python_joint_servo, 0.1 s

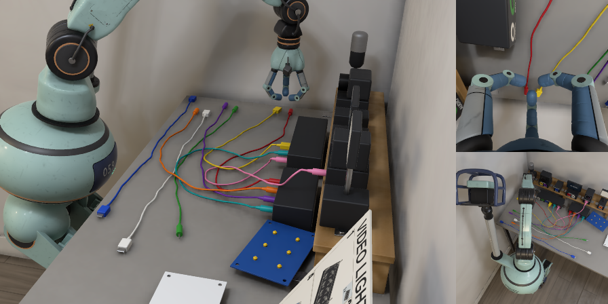R joints -27 27 92 -4 49 -128, 459 247 85, 2 4 -100, -92 39 0, 23, tips 0 -19 133, 17 10 133, -17 9 133. Torso joints 180. Base. Camera 602 -1222 652, -18 88 -45, 98 22 3
arm.servo_j([-0.469, 0.470, 1.609, -0.073, 0.862, -2.231])
arm.gripper.move(0.023)
arm.move_thumb(0.000, -0.019, 0.133)
arm.move_index(0.017, 0.010, 0.133)
arm.move_middle(-0.017, 0.009, 0.133)
torso.move(0.180)
base.move(0.000, 0.000, 0.000)

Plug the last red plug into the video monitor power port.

arm.servo_j([-0.541, 0.536, 1.482, -0.106, 0.950, -2.388])
arm.gripper.move(0.022)
arm.move_middle(-0.017, 0.009, 0.132)
